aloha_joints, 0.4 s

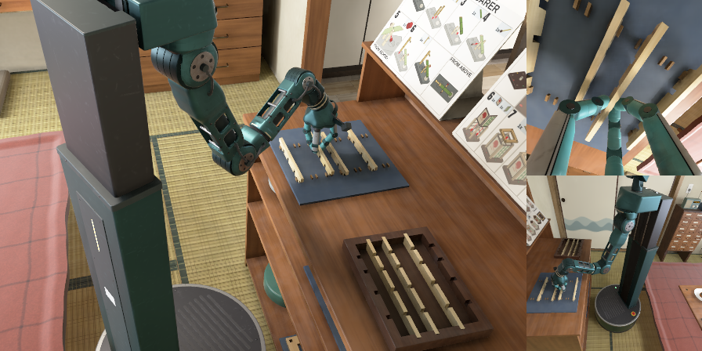R joints -4 17 107 -18 -88 -156, 515 -5 802, 1 0 -100, -90 43 0, 3, tips 0 -16 152, 5 3 151, -5 3 151. Torso joints 593. Base. Camera -449 -806 1724, 53 56 -64, 75 -66 4
[-0.066, 0.305, 1.872, -0.317, -1.541, -2.726, 0.02, 0.000, -0.016, 0.152, 0.005, 0.003, 0.151, -0.005, 0.003, 0.151, 0.593, 0.000, 0.000, 0.000]

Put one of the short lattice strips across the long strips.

[0.074, 0.392, 1.915, -0.330, -1.736, -2.739, 0.15, 0.000, 0.007, 0.139, -0.021, -0.012, 0.128, 0.022, -0.013, 0.128, 0.593, 0.000, 0.000, 0.000]
